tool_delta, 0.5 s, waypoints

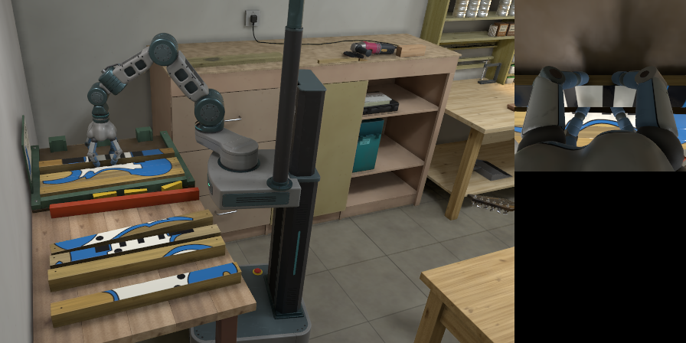R -538 886 1617, -2 100 0, 92 2 -38, 61, tips 0 -40 156, 40 0 157, 0 41 157, -41 0 157. Base. Camera 1770, 3 49 87, 100 -6 0

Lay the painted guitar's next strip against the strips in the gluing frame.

R500499513497503500502t500498500i502500500m500502500r498500500 B500500500
